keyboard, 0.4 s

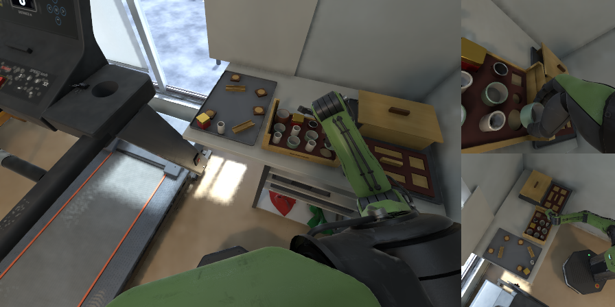R 373 551 416, 21 95 -23, 76 -1 65, 40, tips 15 18 124, 24 73 125, 6 73 126, -10 42 56. Base. Camera 650, 0 84 54, 100 0 0

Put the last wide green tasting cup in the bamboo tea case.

> d1 f22 x15
